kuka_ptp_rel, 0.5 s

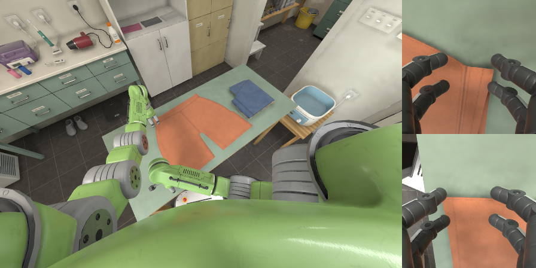R joints -65 -29 62 64 41 -119 78, 226 119 48, -1 1 -100, 89 46 0, 48, tips 18 -32 147, 18 32 147, -18 32 147, -18 -32 147. L joints 0 39 7 42 144 107 -7, 635 207 46, -1 2 -100, 89 46 0, 48, tips 18 32 147, 18 -32 147, -18 -32 147, -18 32 146. Torso joints 781. Base. Head -12 63. Camera 95 -12 808, 44 -9 -89, -20 -98 0

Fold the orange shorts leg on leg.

R: PTP_REL {A1 0.99, A2 0.13, A3 -2.95, A4 0.42, A5 -1.29, A6 5.03, A7 -3.67}
R: GRIP(48.4)
L: PTP_REL {A1 -0.65, A2 4.06, A3 -4.11, A4 -4.78, A5 1.18, A6 -5.43, A7 3.48}
L: GRIP(48.4)
